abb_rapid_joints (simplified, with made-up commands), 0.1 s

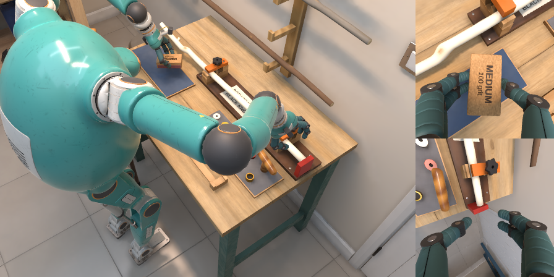R joints 70 114 -83 126 61 -46 64, 401 -497 938, 47 -20 -86, 83 -22 50, 46, tips 0 -32 145, 12 31 147, -12 31 146. L joints 83 66 -94 122 -122 46 -47, 430 139 836, 29 -29 -91, -70 -72 0, 49, tips 0 34 145, 12 -32 146, -12 -32 146. Torso joints 475. Base. Camera -255 -813 1849, 41 44 -80, 72 -69 0
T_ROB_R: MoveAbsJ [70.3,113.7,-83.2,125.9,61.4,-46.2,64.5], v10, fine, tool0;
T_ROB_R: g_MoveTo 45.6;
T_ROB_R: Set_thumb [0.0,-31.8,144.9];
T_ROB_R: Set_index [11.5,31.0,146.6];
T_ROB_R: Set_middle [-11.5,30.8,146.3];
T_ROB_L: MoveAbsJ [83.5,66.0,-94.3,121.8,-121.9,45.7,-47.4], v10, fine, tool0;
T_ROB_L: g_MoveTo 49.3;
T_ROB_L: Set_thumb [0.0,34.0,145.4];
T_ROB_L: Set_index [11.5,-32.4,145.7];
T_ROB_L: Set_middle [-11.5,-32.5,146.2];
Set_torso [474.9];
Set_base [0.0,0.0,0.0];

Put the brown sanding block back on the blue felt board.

T_ROB_R: MoveAbsJ [70.3,113.6,-83.2,125.8,61.5,-46.3,64.4], v10, fine, tool0;
T_ROB_R: g_MoveTo 45.9;
T_ROB_R: Set_thumb [0.0,-32.5,144.9];
T_ROB_R: Set_index [11.5,30.3,146.5];
T_ROB_R: Set_middle [-11.5,31.0,146.1];
T_ROB_L: MoveAbsJ [78.1,69.6,-94.7,122.1,-127.5,43.1,-45.6], v300, fine, tool0;
T_ROB_L: g_MoveTo 34.7;
T_ROB_L: Set_thumb [0.0,11.3,139.1];
T_ROB_L: Set_index [11.5,-15.3,141.7];
T_ROB_L: Set_middle [-11.5,-15.1,142.4];
